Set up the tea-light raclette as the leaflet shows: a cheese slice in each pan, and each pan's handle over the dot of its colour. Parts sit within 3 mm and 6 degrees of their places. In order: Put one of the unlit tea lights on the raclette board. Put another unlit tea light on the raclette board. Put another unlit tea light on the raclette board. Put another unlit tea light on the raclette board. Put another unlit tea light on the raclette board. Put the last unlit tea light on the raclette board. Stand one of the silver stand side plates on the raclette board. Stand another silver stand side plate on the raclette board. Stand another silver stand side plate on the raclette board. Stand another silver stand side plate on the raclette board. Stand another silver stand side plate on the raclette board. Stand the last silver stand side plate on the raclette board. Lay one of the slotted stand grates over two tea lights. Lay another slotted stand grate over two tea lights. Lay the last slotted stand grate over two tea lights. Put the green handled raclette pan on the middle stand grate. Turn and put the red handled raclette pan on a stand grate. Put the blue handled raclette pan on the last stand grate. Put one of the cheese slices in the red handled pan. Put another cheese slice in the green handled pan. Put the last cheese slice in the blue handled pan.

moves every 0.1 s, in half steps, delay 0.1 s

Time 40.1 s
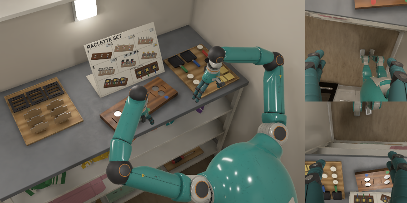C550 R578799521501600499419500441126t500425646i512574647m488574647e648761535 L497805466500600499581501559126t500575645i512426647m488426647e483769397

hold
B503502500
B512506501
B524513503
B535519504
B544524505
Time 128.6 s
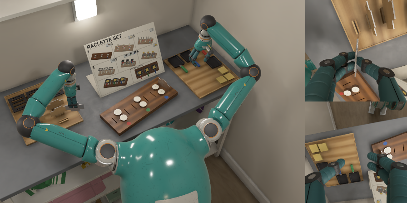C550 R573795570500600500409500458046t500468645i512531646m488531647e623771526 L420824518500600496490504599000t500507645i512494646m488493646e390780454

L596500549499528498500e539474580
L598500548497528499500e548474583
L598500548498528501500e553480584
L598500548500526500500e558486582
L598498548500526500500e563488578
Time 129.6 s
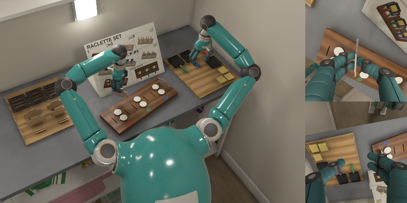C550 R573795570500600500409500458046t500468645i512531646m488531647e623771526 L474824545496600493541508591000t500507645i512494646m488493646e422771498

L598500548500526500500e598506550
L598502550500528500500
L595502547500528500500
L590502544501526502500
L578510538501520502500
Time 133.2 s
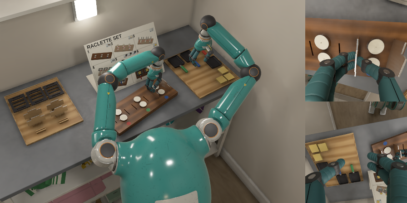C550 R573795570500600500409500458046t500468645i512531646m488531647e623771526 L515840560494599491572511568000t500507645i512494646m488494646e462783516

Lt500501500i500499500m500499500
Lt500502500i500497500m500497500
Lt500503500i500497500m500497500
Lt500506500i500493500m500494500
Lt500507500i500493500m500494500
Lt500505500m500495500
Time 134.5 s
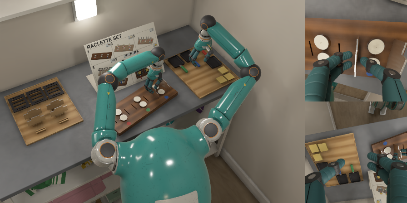C550 R573795570500600500409500458046t500468645i512531646m488531647e623771526 L515840560494599491572511568016t500517645i512484646m488484646e462783516

L467444490500494500500
L442450483502486499500
L414470475501474497500e410468475
L399488468501466497500
L392496466502464499500
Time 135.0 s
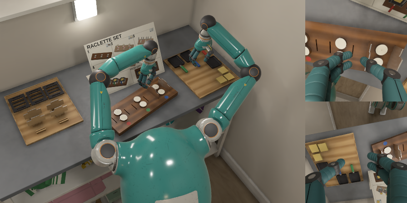C550 R573795570500600500409499458046t500468645i512531646m488531647e623771526 L503828557495600492564509576016t500517645i512484646m488484646e450775512

L395498467502464499500
L393500468500464500500
L393500468500464500500
L395500467502464499500e416496437
L393500468502464499500
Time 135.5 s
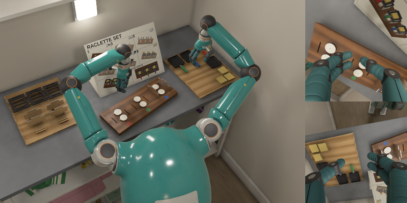C550 R573795570500600500409499458046t500468645i512531646m488531647e623771526 L473827548499600493535507594016t500517645i512484646m488484646e422773499

L393500468502464499500
L395502467502464499500
L395500467503464501500
L395500467501464502500e451508428
L393500468501464502500e457508426
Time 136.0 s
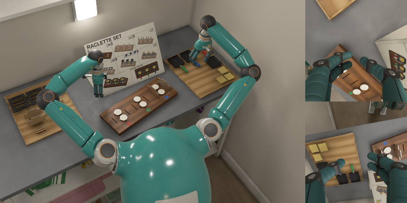C550 R573795570500600500409499458046t500468645i512531646m488531647e623771526 L444827538501600497501503600016t500517645i512484646m488484646e402775479

L393498468503464501500
L395498467503464501500
L395502467503464501500
L400504470501466504500
L411504472501470502500
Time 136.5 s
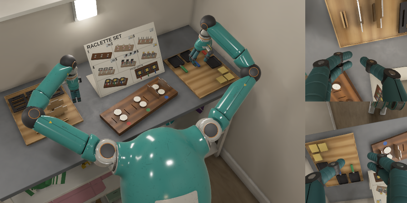C550 R573795570500600500409499458046t500468645i512531646m488531647e623771526 L415827529502600499467501594016t500517645i512484646m488484646e391780459

L423508477501476502500
L442512483501482502500
L460518488501490502500
L477516493501496502500
L491508497
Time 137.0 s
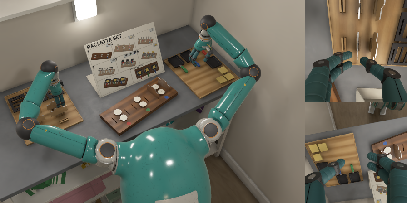C550 R573795570500600500409499458046t500468645i512531646m488531647e623771526 L396830523500600500448500585016t500517645i512484646m488484646e388784450

L498502501
hold
hold
L498520501500498500500
L498538501e499502496
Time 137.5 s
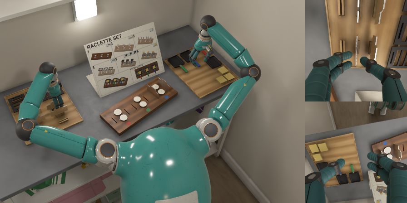C550 R573795570500600500409500458046t500468645i512531646m488531647e623771526 L395831523500600500448500585016t500517645i512484646m488484646e388784450

L498542501e499502496
L500536500
L500530500
L500520500
L500510500
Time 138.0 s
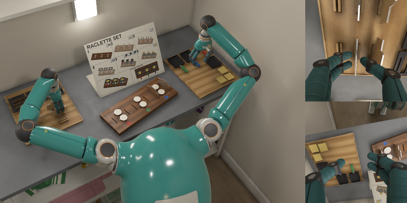C550 R573795570500600500409500458046t500468645i512531646m488531647e623771526 L395841523500600500447500585016t500517645i512484646m488484646e387785449

hold
hold
Lt500496500i500504500m500504500
Lt500495500i500505500
Lm500505500
Lt500495500i500505500m500505500
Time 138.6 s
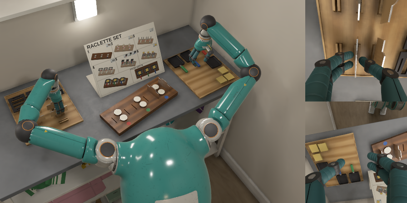C550 R573795570500600500409500458046t500468645i512531646m488531647e623771526 L395842523500600500447500585009t500513645i512487647m488487646e387786449

Lt500495500i500505500m500505500
Li500505500m500505500
Lt500495500i500505500m500505500
Lt500495497i500504498m500504498
L500498500t500485492i500511494m500511494
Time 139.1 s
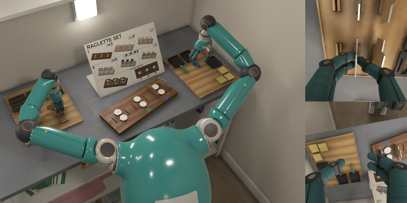C550 R573795570500600500409500458046t500468645i512531646m488531647e623771526 L395842523500600500447500585000t500509646i512492647m488492647e387786449

L500480500t500476485i500519490m500519490
L507456502500502500500t500474484i500520489m500520489
L528444508499512498500m500520489
L553440514497522499500
L578456519497530499500
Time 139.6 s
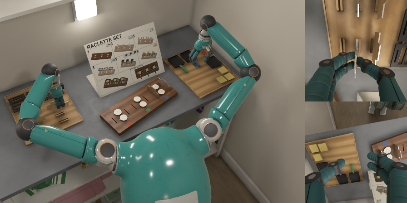C550 R573795569500600500409500458046t500468645i512531646m488531647e623771526 L399833524501600500452500588000t500507644i512493646m488493646e388784450

L594474524497534499500e518474543
L598490525498536501500
L603496525498538501500
L601500526497536499500
L599500527497536499500
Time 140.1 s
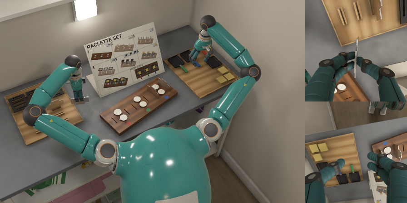C550 R573795570500600500409500458046t500468645i512531646m488531647e623771526 L424827531500600498484502599000t500507644i512493646m488493646e393778463

L601500526496536499500
L601500526497536499500e544482565
L601500526497536499500e551482565
L601500526497536499500e555486566
L601500526498536501500e562490566
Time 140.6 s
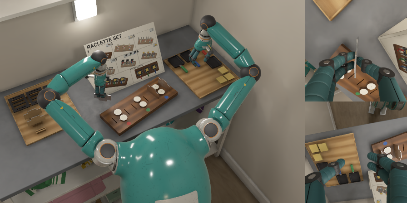C550 R573795570500600500409500458046t500468645i512531646m488531647e623771526 L452827538499600494518506598000t500507644i512493646m488493646e404774482

L601500526498538501500e567492564
L600500524498536501500
L600498524498536501500
L601500526498536501500
L599502527500536500500
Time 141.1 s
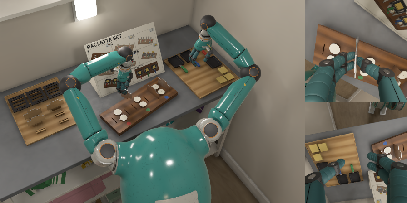C550 R573795570500600500409500458046t500468645i512531646m488531647e623771526 L480827545496600493551509586000t500507644i512493646m488493646e424772499

L594504524500534500500
L589506521498532501500e585502533
L573514518500522500500
L553522514500512500500
L526528508500506500500
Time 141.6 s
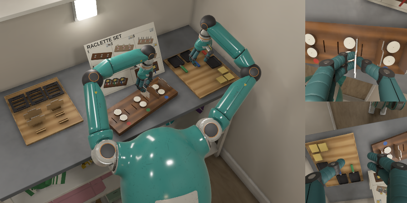C550 R573795570500600500409500458046t500468645i512531646m488531647e623771526 L503830551493599493572510569000t500507644i512493646m488493646e446774510

L508528504
L500518500
hold
hold
hold
L499504498
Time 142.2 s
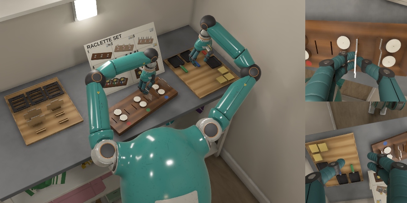C550 R573795570500600500409500458046t500468645i512531646m488531647e623771526 L505835552493599493573510568000t500507644i512493646m488493646e449777512

L499508498
L499510498
L500512500
L500512500
L500510500
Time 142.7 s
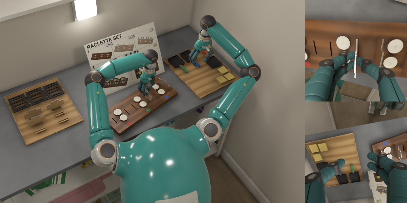C550 R573795570500600500409500458046t500468645i512531646m488531647e623771526 L505837552493600493573510568000t500507644i512493646m488493646e448777513

L500510500
L501510502
L501510502498500501500
L500510500
L500510500
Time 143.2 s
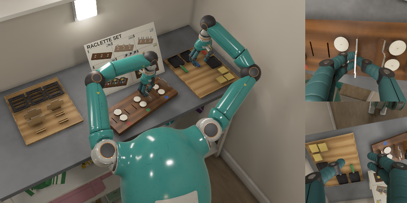C550 R573795570500600500409500458046t500468645i512531646m488531647e623771526 L505840552493599493573510568000t500507644i512493646m488493646e448779513

L500506500
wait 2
Lt500482491i500515493m500515493
Lt500495497i500504498m500504498
Lt500501500i500499500m500499500
Lt500502500i500498500m500498500
Lt500503500i500497500m500497500
Lt500504500i500496500m500496500
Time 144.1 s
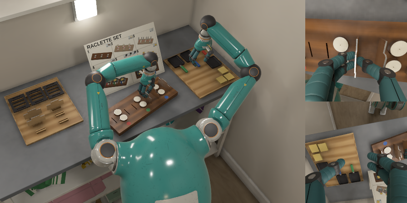C550 R573795570500600500409500458046t500468645i512531646m488531647e623771526 L505841552493599492573511568001t500509645i512491646m488491646e448780514

Lt500507500i500494500m500494500
hold
Lm500496500
Li500498500
hold
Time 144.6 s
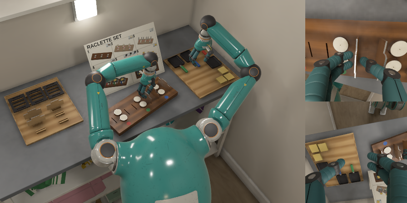C550 R573795570500600500409500458046t500468645i512531646m488531647e623771526 L505841552493599492573511568015t500517645i512485646m488485646e448780514

hold
L500496500
L500476500
L495454497500498500500
L476436491500492500500
L455432485502486499500
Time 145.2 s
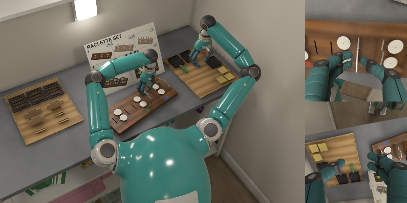C550 R573795570500600500409499458046t500468645i512531646m488531647e623771526 L504834551493599492572511569016t500517645i512484646m488484646e448777513

L427450475502478499500
L406472470502472499500
L397488466501470497500e405486449
L397496466499470498500
L397498466500470500500
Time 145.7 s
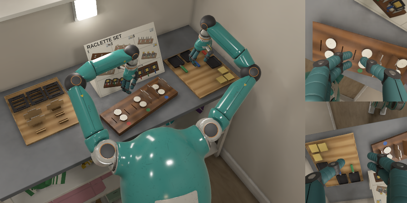C550 R573795570500600500409499458046t500468645i512531646m488531647e623771526 L482825544496600493554508584016t500517645i512484646m488484646e429771502

L397500466500470500500
L397502466502470499500
L395500467502470499500e430506426
L397500466500470500500
L398500466500470500500
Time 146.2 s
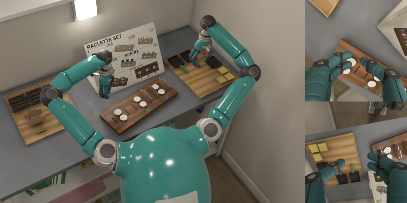C550 R573795570500600500409499458046t500468645i512531646m488531647e623771526 L453824535499600494528506596016t500517645i512484646m488484646e407773484

L395500467503470501500
L397500466503470501500
L397500466503470501500
L397500466500470500500e470514428
L397500466500470500500
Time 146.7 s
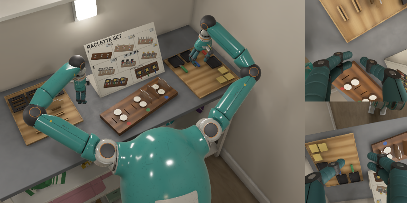C550 R573795570500600500409499458046t500468645i512531646m488531647e623771526 L425825525501600496500504600016t500517645i512484646m488484646e393778463

L397498466503470501500
L397500466503470501500
L397500466503470501500
L397502466501470502500
L399502468501472502500
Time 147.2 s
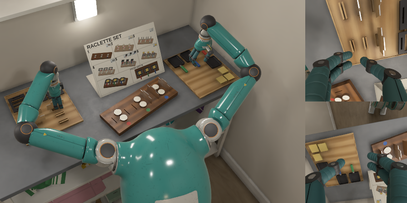C550 R573795570500600500409499458046t500468645i512531646m488531647e623771526 L396825516502600498471502596016t500517645i512484646m488484646e387783446

L406504470503474503500
L411508472503474503500
L427516475501478502500
L443522481501484502500
L465526488501492502500
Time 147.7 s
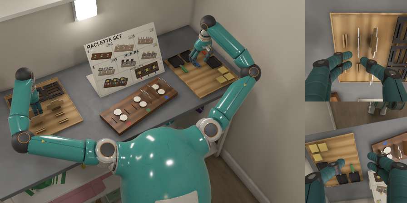C550 R573795570500600500409499458046t500468645i512531646m488531647e623771526 L373827508501600500450500586016t500517645i512484646m488484646e386787437

L481526494501496502500
L494516500
hold
hold
hold
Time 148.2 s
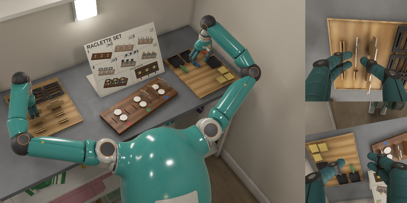C550 R573795570500600500409500458046t500468645i512531646m488531647e623771526 L369831507500600500447500585016t500517645i512484646m488484646e386788435

hold
L501514502
L503528501499500498500
L502536499
L500536500
L500528500
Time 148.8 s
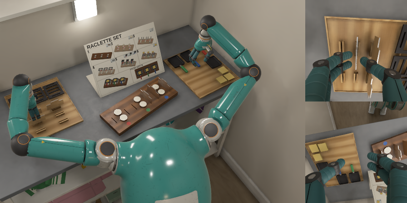C550 R573795570500600500409500458046t500468645i512531646m488531647e623771526 L370836507500600500447500585016t500517645i512484646m488484646e386789435

L500520500
hold
hold
hold
Lt500497500i500504500m500504500
hold
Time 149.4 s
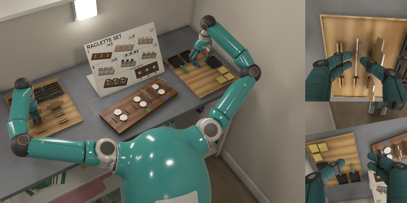C550 R573795570500600500409500458046t500468645i512531646m488531647e623771526 L370841507501600500447500585016t500517645i512484646m488484646e386789434

Lt500497500i500504500m500504500
Lt500497500i500504500m500505500
L500502500t500497500i500504500
Lt500497501i500504500m500505500
Lt500497501i500505500m500505500
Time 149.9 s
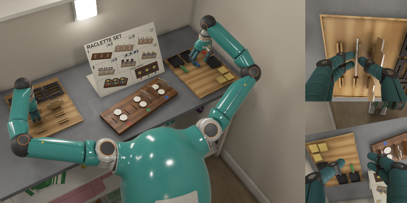C550 R573795570500600500409500458046t500468645i512531646m488531647e623771526 L370841507501600500447500585006t500512645i512490646m488490646e386789434

Lt500496500i500505500m500505500
Lt500499500i500501500m500501500
Lt500489494i500507496m500507496
Lt500480489i500514492m500515492
Lt500473484i500520489m500520489
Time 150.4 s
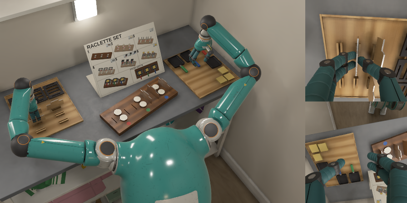C550 R573795570500600500409500458046t500468645i512531646m488531647e623771526 L370841507501600500447500585000t500509645i512494646m488494646e386789434

Lt500475485
Lm500520489
L500488500
L500468500
L514452504500504500500
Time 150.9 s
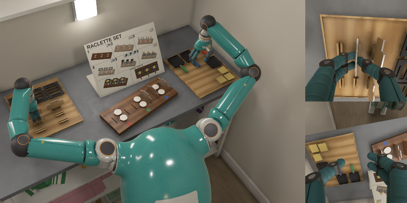C550 R573795570500600500409500458046t500468645i512531646m488531647e623771526 L369840507501600500447500585000t500508644i512494646m488494646e386789434

L539442510498514501500
L566450516498524501500
L587466522497530499500
L597484525497532499500e505482530
L600494524496534499500
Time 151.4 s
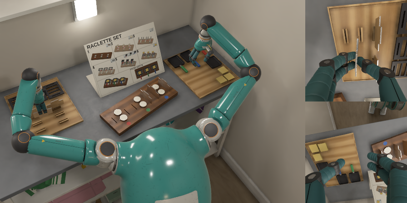C550 R573795570500600500409500458046t500468645i512531646m488531647e623771526 L383828510500600499461501592000t500508644i512494646m488494646e386787438

L602496523497534499500
L600502524497534499500
L601500526497534499500
L601500526497534499500e515478554
L601500526497534499500e521472558
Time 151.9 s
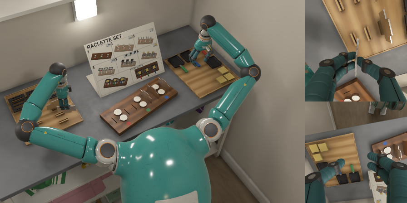C550 R573795570500600500409500458046t500468645i512531646m488531647e623771526 L410827517500600496493504600000t500508644i512494646m488494646e388782449

L601498526497532499500
L600500524497532499500
L600502524497534499500
L601500526498534501500
L601500526498534501500e547478573
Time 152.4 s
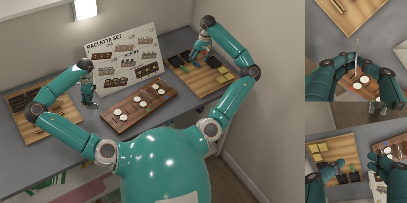C550 R573795570500600500409500458046t500468645i512531646m488531647e623771526 L438827524498600494524507597000t500508644i512494646m488494646e395776468

L603500525498534501500e555476571
L602498523498534501500
L600500524498532501500
L601500526500532500500
L598502525500532500500
